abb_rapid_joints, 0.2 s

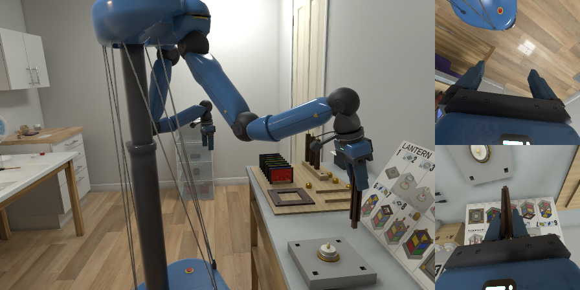R joints 66 36 77 12 -103 -46, 357 -733 210, 25 -7 -97, 28 96 0, 23. L joints 9 -25 134 0 -109 -9, 271 244 110, 0 0 -100, 0 100 0, 94. Torso joints 795. Base. Camera -248 -1283 512, 34 91 -24, 93 -36 -5
T_ROB_R: MoveAbsJ [66.2,35.8,77.1,11.8,-103.1,-46.1], vmax, fine, tool0;
T_ROB_R: g_MoveTo 23.4;
T_ROB_L: MoveAbsJ [8.6,-25.0,134.1,0.1,-109.1,-8.8], vmax, fine, tool0;
T_ROB_L: g_MoveTo 94.0;
Set_torso [794.9];
Set_base [0.0,0.0,0.0];

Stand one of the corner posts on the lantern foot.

T_ROB_R: MoveAbsJ [70.5,41.1,67.7,12.3,-99.6,-51.3], vmax, fine, tool0;
T_ROB_R: g_MoveTo 0.3;
Set_base [-0.1,-0.1,0.0];
